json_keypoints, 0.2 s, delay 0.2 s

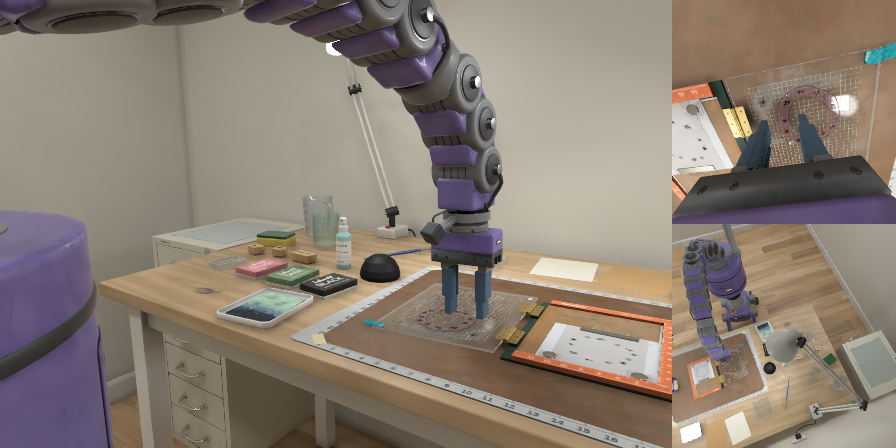R 694 -46 38, 1 -3 -100, -20 98 -3, 39. Base. Camera 64 -431 311, 67 72 -19, 73 -68 -2
{"arm": {"points": [693.7, -41.8, 157.9, 700.3, -74.7, 38.9, 688.6, -16.9, 36.9]}, "base": [0.0, 0.0, 0.000]}

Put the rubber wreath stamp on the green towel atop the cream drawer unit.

{"arm": {"points": [694.6, -43.3, 140.2, 701.4, -75.2, 21.0, 689.6, -17.4, 19.5]}}
